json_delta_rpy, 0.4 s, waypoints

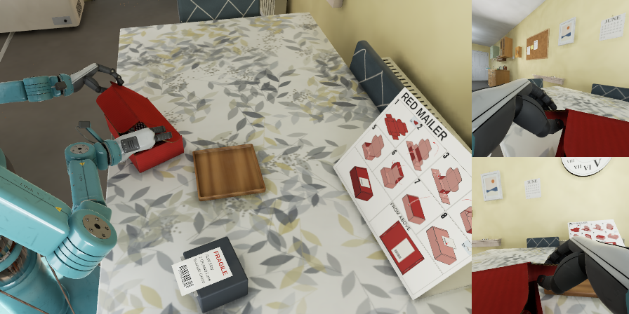R 500 -118 136, 70 45 -56, 69 -62 37, 24, tips 19 29 124, 21 64 125, 4 71 125. L 515 150 143, 67 -48 -56, -73 -58 -37, 22, tips 18 -27 125, 21 -64 125, 4 -65 124. Base. Camera 197 -862 831, 43 55 -71, 78 -62 -1

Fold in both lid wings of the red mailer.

{"right": {"position": {"x": 0.4, "y": -12.2, "z": -6.5}, "rotation": {"roll": -12.3, "pitch": -5.1, "yaw": 8.9}, "grip": 0.00, "thumb": {"thumb_x": -0.2, "thumb_y": 32.1, "thumb_z": -12.1}, "index": {"index_x": -1.0, "index_y": -18.7, "index_z": -7.2}, "middle": {"middle_x": 0.4, "middle_y": -8.3, "middle_z": -2.8}}, "left": {"position": {"x": 2.3, "y": 15.5, "z": -10.7}, "rotation": {"roll": 11.4, "pitch": -6.3, "yaw": -11.3}, "grip": 0.19, "thumb": {"thumb_x": -2.0, "thumb_y": -3.1, "thumb_z": -0.2}, "index": {"index_x": 0.0, "index_y": 0.4, "index_z": 0.1}, "middle": {"middle_x": -0.9, "middle_y": -0.2, "middle_z": 0.0}}, "base": {"forward": -0.1, "left": 0.0, "turn_left": 0.0}}
